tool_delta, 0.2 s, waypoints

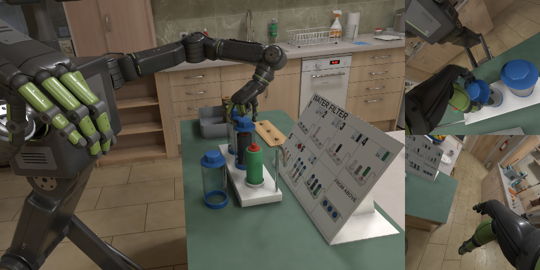R -178 133 308, 0 100 0, 98 0 -19, 96, tips 15 -12 123, 21 106 124, 4 106 125, -13 107 122, -28 104 102. L 106 385 920, 1 100 0, 97 -1 23, 58, tips 15 -10 125, 24 -82 126, 6 -82 126, -10 -42 58, -22 -41 52. Base. Camera 595, -4 42 91, 100 9 0

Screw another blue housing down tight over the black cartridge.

R500500500500500500500 L500500500501500454502t500500499i500498500m500498500r500501505l501501503 B500500500
